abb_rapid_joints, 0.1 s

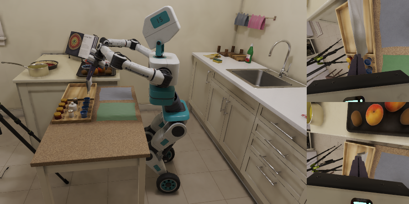R joints 111 41 -97 84 -92 75 -54, 632 -224 186, 47 6 -88, -87 -12 -47, 2. L joints 111 7 -96 73 -96 85 -16, 600 12 186, 47 7 -88, -87 -12 -47, 2. Torso joints 255. Base. Camera 179 1539 744, -5 -90 -44, -100 3 4
T_ROB_R: MoveAbsJ [110.6,40.9,-96.7,83.9,-91.7,75.4,-53.7], vmax, fine, tool0;
T_ROB_R: g_MoveTo 1.9;
T_ROB_L: MoveAbsJ [111.3,7.1,-95.8,73.3,-95.8,85.4,-16.2], vmax, fine, tool0;
T_ROB_L: g_MoveTo 1.9;
Set_torso [255.2];
Set_base [0.0,0.0,0.0];

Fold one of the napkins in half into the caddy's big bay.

T_ROB_R: MoveAbsJ [108.9,39.4,-96.6,80.8,-94.6,71.3,-54.5], vmax, fine, tool0;
T_ROB_R: g_MoveTo 0.0;
T_ROB_L: MoveAbsJ [110.4,6.1,-97.3,70.4,-99.4,82.2,-17.2], vmax, fine, tool0;
T_ROB_L: g_MoveTo 0.0;
